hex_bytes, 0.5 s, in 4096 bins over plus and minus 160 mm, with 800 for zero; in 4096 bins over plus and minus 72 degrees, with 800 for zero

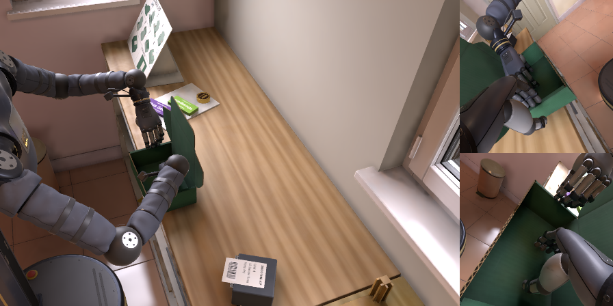R -169 1109 1001, 1 100 1, -34 -1 94, 70, tips 14 4 124, 21 89 125, 4 88 125, -12 90 122, -27 92 108. L -253 1036 1143, 3 100 -3, -42 4 91, 27, tips 15 -24 125, 21 -66 125, 4 -65 123, -12 -69 122, -27 -71 110. Base. Camera 1945, 3 69 73, 100 -4 0

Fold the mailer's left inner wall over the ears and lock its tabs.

8018057E0800800800BB181A9967C28057237F27F97657F27FF79780080079A80C7FA8066A57FF7FE7E52A17FE8FA8008046B87DD80A6677DB8006F8801800716801800800800
